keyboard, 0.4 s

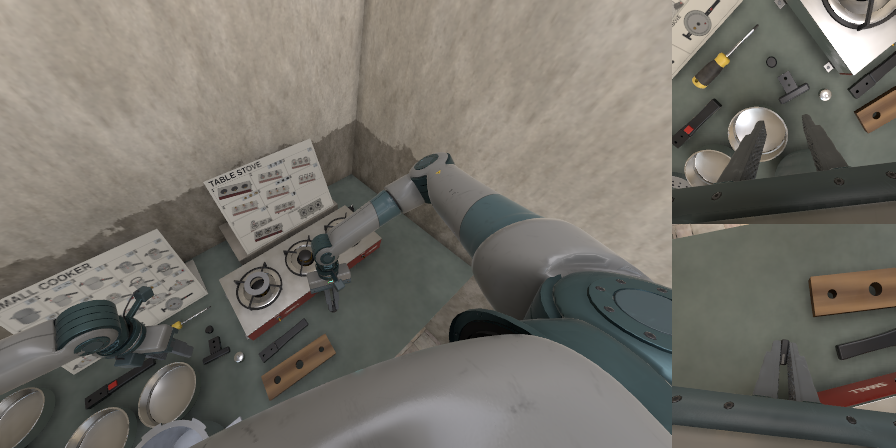R -8 784 260, 9 95 -28, -96 0 -29, 11. L -416 666 98, 0 100 0, 100 0 10, 53. Base. Camera 853, 0 78 62, 100 0 0

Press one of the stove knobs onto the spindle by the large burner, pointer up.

R> d52 r10 w50 i24 q6 j10 x11
